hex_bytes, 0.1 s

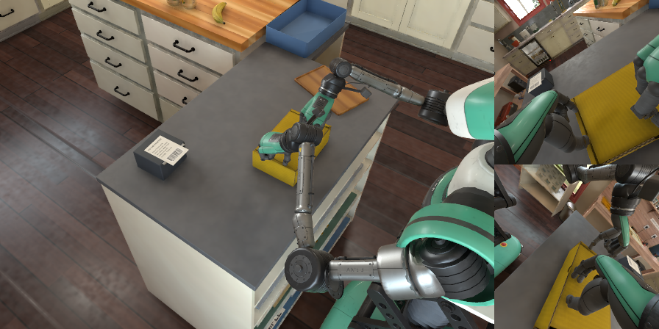R 211 926 912, -4 100 5, -61 1 -79, 32, tips 15 24 125, 24 71 126, 6 70 125, -10 40 66, -21 39 60. L 83 922 818, 8 99 11, 82 0 -57, 33, tips 15 -14 125, 16 -81 127, 6 -44 69, -10 -40 61, -21 -40 55. Base. Camera 1871, 0 76 65, 100 0 0

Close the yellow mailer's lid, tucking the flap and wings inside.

8007FD7F1800800800A4180080080080080080080080080080080080080080080080080080080080080086A7FE81D7FF7FF7E68048008007F38008008007FE7F97EF800800800
